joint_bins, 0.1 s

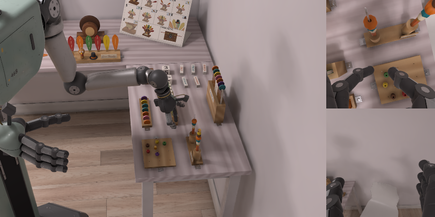R joints -25 60 69 141 -56 4 -172, 476 -345 651, 89 43 -18, 44 -90 2, 126, tips 0 -75 145, 23 74 147, 0 74 147, -23 74 147. L joints 8 3 21 95 -38 -85 114, 560 355 135, 32 6 -95, 12 -99 -2, 23, tips 0 22 145, 23 -99 132, 0 -19 146, -23 -100 132. Torso joints 925. Base. Camera 899 -936 1334, -22 73 -64, 95 31 3

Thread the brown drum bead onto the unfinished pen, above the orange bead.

128 128 128 128 128 128 128 255 128 128 128 128 128 128 128 128 128 128 128 128 123 120 137 133 118 129 116 52 128 128 128 128 128 128 128 128 128 128 128 128 128 128 128 128
